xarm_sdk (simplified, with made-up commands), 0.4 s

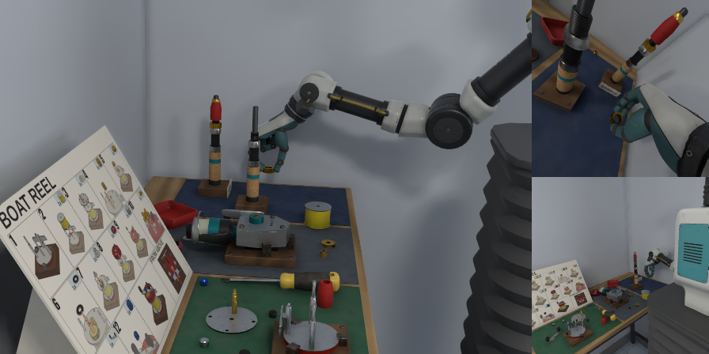R 608 -361 870, 0 0 -100, 100 -1 0, 21, tips 15 27 125, 23 63 125, 6 63 125, -10 41 57, -22 42 51. Base. Camera 368 1145 1334, 15 -94 -31, -98 -17 4
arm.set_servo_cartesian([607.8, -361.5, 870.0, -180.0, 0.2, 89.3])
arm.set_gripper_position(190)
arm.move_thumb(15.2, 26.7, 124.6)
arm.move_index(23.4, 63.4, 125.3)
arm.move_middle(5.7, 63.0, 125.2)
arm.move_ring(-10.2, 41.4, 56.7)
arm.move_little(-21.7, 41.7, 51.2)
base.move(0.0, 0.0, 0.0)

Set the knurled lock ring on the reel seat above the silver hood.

arm.set_servo_cartesian([621.3, -344.4, 958.0, -180.0, 0.2, 102.9])
arm.set_gripper_position(54)
arm.move_thumb(15.4, 35.3, 122.9)
arm.move_index(22.7, 58.6, 124.1)
arm.move_middle(6.4, 58.4, 123.4)
arm.move_ring(-10.1, 42.6, 56.0)
arm.move_little(-21.2, 41.3, 51.3)
base.move(-0.1, 0.0, 0.0)
